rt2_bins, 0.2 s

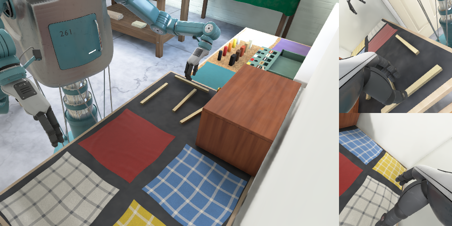R 491 -310 226, 0 0 -100, 100 0 0, 96, tips 15 -12 123, 21 106 124, 4 106 125. L 437 393 57, 0 -1 -100, -12 99 -1, 34, tips 15 -22 124, 21 -71 125, 4 -71 125. Base. Camera 1003 -429 687, -48 57 -67, 73 68 6

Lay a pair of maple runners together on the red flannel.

0 128 128 128 128 128 128 0 128 128 128 128 128 128 128 128 128 128 129 127 128 129 127 165 128 128 128 128 128 128 128 128 128 128 128 128
